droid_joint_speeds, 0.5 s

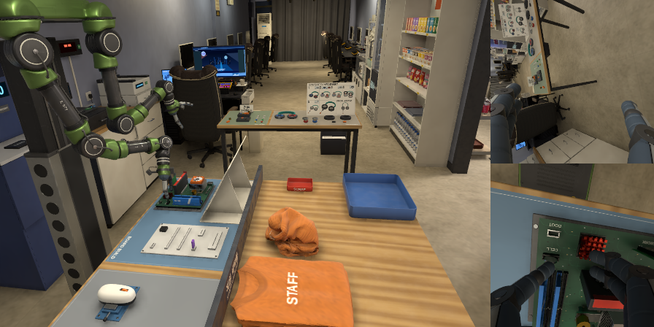R joints -57 12 68 -26 -103 -48, 333 104 883, -3 8 -100, -26 96 9, 45, tips 0 -32 145, 12 30 146, -12 30 147. L joints 66 -6 123 0 -106 -1, 265 635 1122, 32 71 -62, -25 -57 -78, 126, tips 0 75 145, 12 -74 147, -12 -74 147. Torso joints 828. Base. Camera 987 -1220 1624, -18 90 -39, 98 17 -5

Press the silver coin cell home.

[-0.01, 0.05, -0.19, 0.01, 0.13, 0.07, 0.73, 0.000, 0.000, 0.000, 0.000, 0.000, 0.000, 0.000, 0.000, 0.000, 0.00, 0.01, -0.01, 0.00, 0.00, 0.00, 0.00, 0.000, 0.000, 0.000, 0.000, 0.000, 0.000, 0.000, 0.000, 0.000, 0.000, 0.000, 0.000, 0.000]
